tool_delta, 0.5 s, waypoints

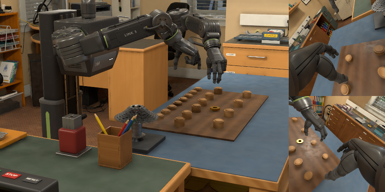R 148 311 1550, 1 96 30, 100 0 -3, 48, tips 12 -2 105, 12 80 105, 5 37 62, -8 34 55, -18 32 50. L 256 383 1677, -3 100 -2, -22 2 98, 62, tips 13 -2 105, 20 -77 105, 5 -77 105, -8 -33 56, -18 -33 50. Base. Camera 557, 0 26 97, 100 1 0

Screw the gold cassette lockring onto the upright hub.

R509499503t500500500i500499500m500500500r500500500l500500499 L494512511500500486492t500497500i500505500m500505501r500500500l500500500 B500500500
